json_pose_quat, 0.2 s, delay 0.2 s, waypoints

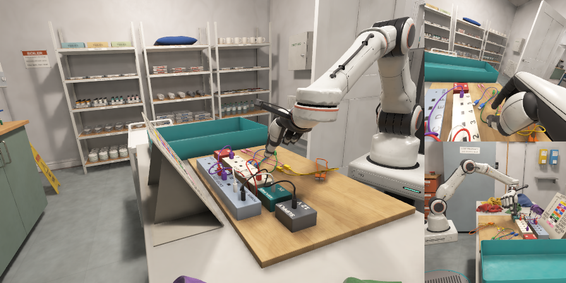R 583 -181 137, -1 -49 -87, -77 -55 32, 5, tips 21 47 177, 22 86 178, 9 61 105, -14 57 94, -30 56 84. Base. Camera 1134 312 388, -53 -80 -29, -82 57 -6
{"arm": {"position": [0.583, -0.181, 0.137], "rotation": [0.231, 0.876, -0.412, 0.101], "gripper": 0.005, "thumb": [0.021, 0.047, 0.177], "index": [0.022, 0.086, 0.178], "middle": [0.009, 0.061, 0.105], "ring": [-0.014, 0.057, 0.094], "little": [-0.030, 0.056, 0.084]}, "base": [0.000, 0.000, 0.000]}

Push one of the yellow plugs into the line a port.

{"arm": {"position": [0.550, -0.183, 0.125], "rotation": [0.247, 0.740, -0.607, 0.151], "gripper": 0.006, "thumb": [0.022, 0.047, 0.177], "middle": [0.009, 0.061, 0.106]}}
